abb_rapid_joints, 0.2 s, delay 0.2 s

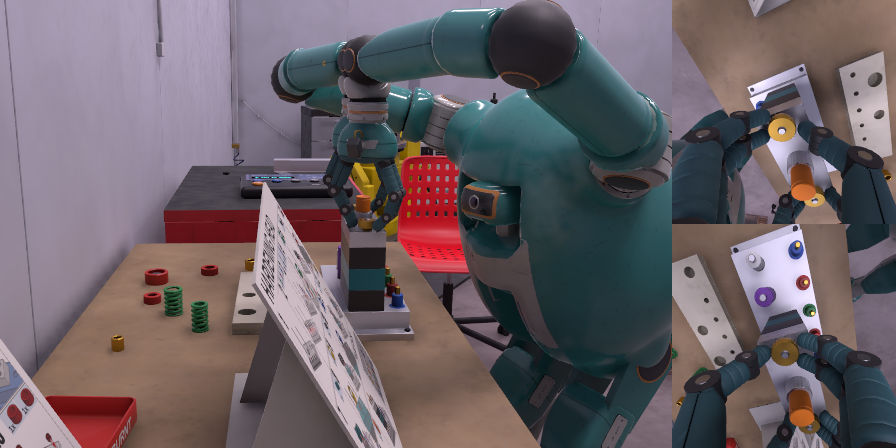R joints 120 55 -66 122 110 -95 -51, 363 -66 184, -1 -1 -100, -83 55 0, 25, tips 0 -21 145, 12 21 147, -12 20 146. L joints 134 53 -84 112 -65 84 41, 401 36 184, -1 0 -100, 71 -70 0, 27, tips 0 22 146, 12 -22 146, -12 -21 146. Torso joints 409. Base. Camera 876 960 414, -41 -89 -22, -91 41 1
T_ROB_R: MoveAbsJ [120.0,55.4,-65.8,121.7,110.4,-95.4,-51.5], vmax, fine, tool0;
T_ROB_R: g_MoveTo 24.7;
T_ROB_R: Set_thumb [0.0,-21.3,144.9];
T_ROB_R: Set_index [11.5,20.9,146.6];
T_ROB_R: Set_middle [-11.5,20.1,146.4];
T_ROB_L: MoveAbsJ [133.5,52.8,-84.3,111.6,-65.4,84.0,41.1], vmax, fine, tool0;
T_ROB_L: g_MoveTo 26.6;
T_ROB_L: Set_thumb [0.0,22.3,145.5];
T_ROB_L: Set_index [11.5,-21.6,146.3];
T_ROB_L: Set_middle [-11.5,-21.3,146.3];
Set_torso [408.5];
Set_base [0.0,0.0,0.0];

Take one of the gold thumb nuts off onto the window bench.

T_ROB_R: MoveAbsJ [122.9,56.6,-69.3,121.7,111.6,-92.7,-17.9], vmax, fine, tool0;
T_ROB_R: g_MoveTo 3.1;
T_ROB_R: Set_thumb [0.0,-1.0,136.5];
T_ROB_R: Set_index [11.5,3.6,140.5];
T_ROB_R: Set_middle [-11.5,3.5,140.2];
T_ROB_L: MoveAbsJ [130.1,52.4,-79.9,111.8,-67.3,86.8,7.8], vmax, fine, tool0;
T_ROB_L: g_MoveTo 5.1;
T_ROB_L: Set_thumb [0.0,17.3,144.4];
T_ROB_L: Set_index [11.5,-17.8,145.4];
T_ROB_L: Set_middle [-11.5,-17.3,145.4];
Set_base [0.0,0.2,0.0];
